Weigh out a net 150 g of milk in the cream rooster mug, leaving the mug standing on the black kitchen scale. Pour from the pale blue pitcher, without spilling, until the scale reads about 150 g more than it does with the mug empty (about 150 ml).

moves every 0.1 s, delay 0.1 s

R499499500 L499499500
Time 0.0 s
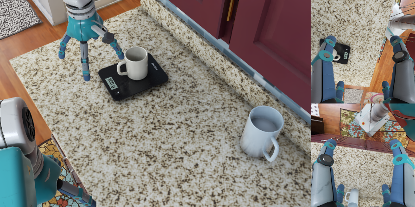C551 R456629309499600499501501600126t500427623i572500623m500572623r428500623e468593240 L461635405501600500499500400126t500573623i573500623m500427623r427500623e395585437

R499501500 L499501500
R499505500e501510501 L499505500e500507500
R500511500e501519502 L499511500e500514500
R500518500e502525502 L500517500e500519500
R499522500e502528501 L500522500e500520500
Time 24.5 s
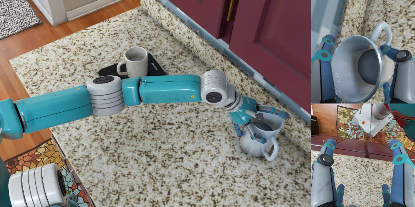C551 R456669309499600499501501600126t500427623i572500623m500572623r428500623e471639242 L578694394574567490487500401088t500551623i575500622m500450623r424500621e467668400

Lt500502500m500498500
Lt500503500m500497500
Lt500504500m500497500
Lt500513501i509500495m500485500r491500495
Lt500516500i514500492m500481500r486500492
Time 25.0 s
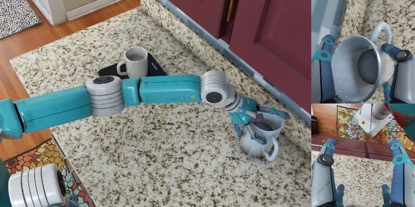C551 R456669309499600499501501600126t500427623i572500623m500572623r428500623e471639242 L578694394574567490486500401096t500555623i575500622m500446623r424500621e467668400

Lt500513500
Lt500507499i513500492r487500492
Li509500494m500499500r491500494
Li506500495r494500495
Lt500501500i503500497
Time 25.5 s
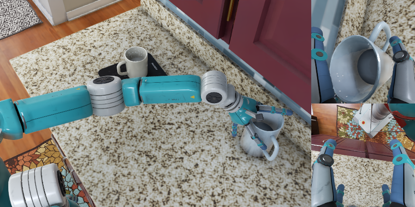C551 R456669309499600499501501600126t500427623i572500623m500572623r428500623e471639242 L578694394574567490487500401126t500572623i593500611m500427623r406500611e467668400

Lr499500499
Li503500497r497500497
Li503500497r497500497
Lr497500497
L496495500
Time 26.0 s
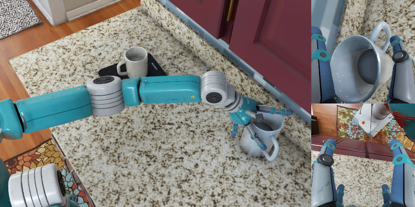C551 R456669309499600499501501600126t500427623i572500623m500572623r428500623e471639242 L578694394574567490487500401126t500573623i593500611m500427623r406500611e467668400

L491491501
L485485502
L481479503
L479470503
L479463503
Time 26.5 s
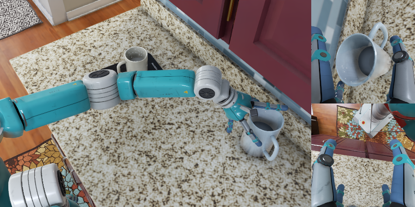C551 R456669309499600499501501600126t500427623i572500623m500572623r428500623e471639242 L572688395574567490487500401126t500573623i593500612m500427623r407500611e462668407

L481460502e492488513
L484462502e496488508
L490471501
L495481500
L498490500
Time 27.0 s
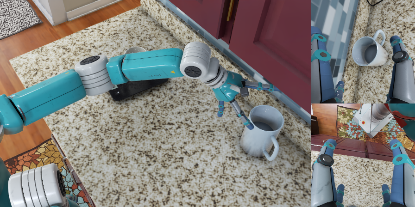C551 R456669309499600499501501600126t500427623i572500623m500572623r428500623e471639242 L563670396574567490486500401126t500573623i593500612m500427623r407500611e459662414

hold
hold
L499499500
hold
hold
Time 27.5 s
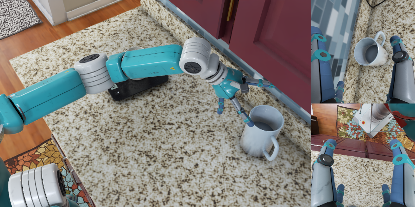C551 R456669309499600499501501600126t500427623i572500623m500572623r428500623e471639242 L563668396574567490486500401126t500573623i593500612m500427623r407500611e459661414

hold
L499499501
hold
hold
hold
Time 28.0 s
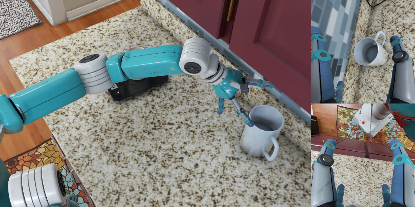C551 R456669309499600499501501600126t500427623i572500623m500572623r428500623e471639242 L563668396574567490486500401126t500573623i593500612m500427623r407500611e459661414

hold
hold
hold
hold
hold
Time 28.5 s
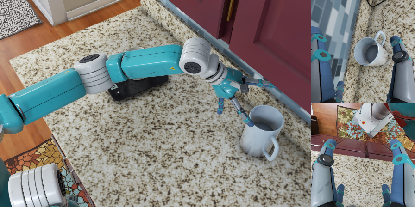C551 R456669309499600499501501600126t500427623i572500623m500572623r428500623e471639242 L563668397574567490486500401126t500573623i593500612m500427623r407500611e459661414

hold
hold
hold
hold
hold
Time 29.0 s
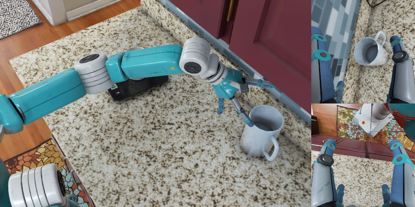C551 R456669309499600499501501600126t500427623i572500623m500572623r428500623e471639242 L563668397574567490486500401126t500573623i593500612m500427623r406500611e459661414

hold
hold
